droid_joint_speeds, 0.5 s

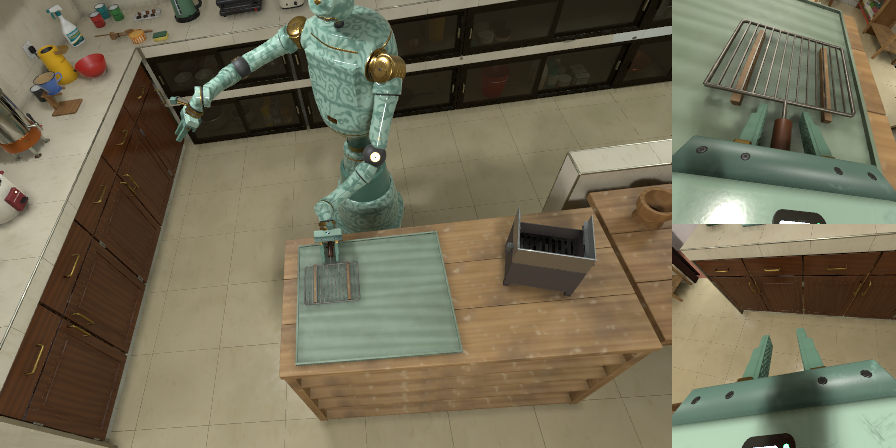R joints 65 39 -52 79 51 -88 -100, 675 -371 362, 70 -32 -64, -41 -91 1, 35. L joints 35 18 -50 45 -6 -67 -60, 573 372 24, 57 60 -57, 73 -69 1, 45. Torso joints 474. Base. Camera 1023 1138 1443, -33 -49 -80, -70 70 -14

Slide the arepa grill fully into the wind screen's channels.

[0.00, 0.00, 0.00, 0.00, 0.00, 0.00, 0.00, 0.68, 0.00, 0.00, 0.00, 0.01, 0.00, 0.00, 0.00, 1.00, 0.000, 0.000, 0.000, 0.000]
